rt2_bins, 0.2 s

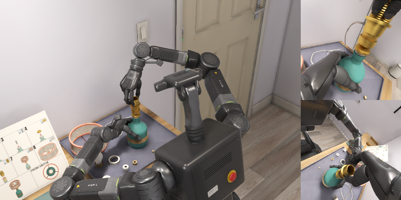R 489 -40 1015, 0 0 -100, -34 94 0, 29, tips 15 24 124, 24 69 125, 6 67 125, -10 42 56, -22 42 51. L 484 -43 836, -40 -71 -58, -86 50 -2, 96, tips 15 11 124, 21 -107 122, 4 -102 126, -13 -103 122, -28 -100 104. Base. Camera -534 694 1910, 63 -51 -58, -65 -76 -3

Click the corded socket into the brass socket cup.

0 128 128 124 128 128 128 218 128 128 128 128 128 128 128 128 128 128 128 128 128 128 128 128 128 128 128 128 128 30 128 128 128 128 128 128 128 128 128 128 128 128 128 128 128 128 128 128
